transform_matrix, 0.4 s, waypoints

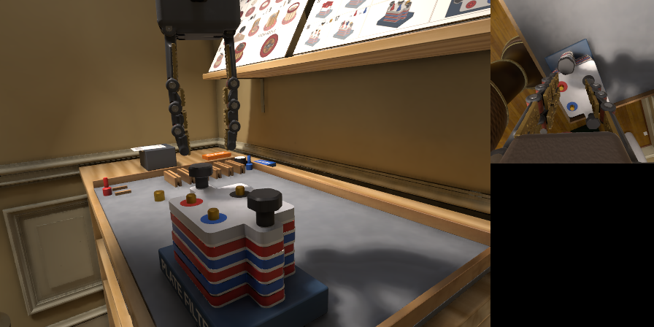R 452 51 205, 0 -1 -100, 98 -22 0, 44. Camera 350 -313 252, 38 90 -23, 92 -39 -4
matrix: 0.217 0.976 -0.005 0.452 0.976 -0.217 -0.006 0.051 -0.007 -0.004 -1.000 0.205; gripper: 0.044

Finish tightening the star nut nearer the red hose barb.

matrix: -0.542 0.841 -0.007 0.448 0.841 0.542 -0.004 0.071 0.001 -0.008 -1.000 0.199
